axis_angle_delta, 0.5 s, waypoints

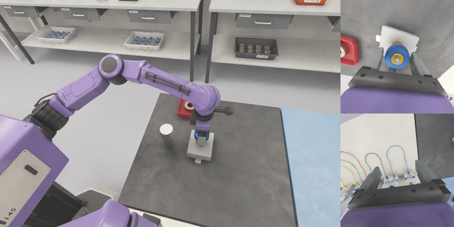R 586 -28 307, 0 0 -100, 0 100 0, 94. L 599 416 97, 0 0 -100, 21 -98 0, 72. Base. Camera 668 -23 756, -26 59 -76, 94 33 -7

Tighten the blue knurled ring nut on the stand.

right position: 0.0 0.0 0.0; rotation: 0.40 -0.74 -0.54 0.1
left position: 0.0 0.0 0.1; rotation: 0.00 0.00 1.00 80.0
base: 0.0 0.0 0.0
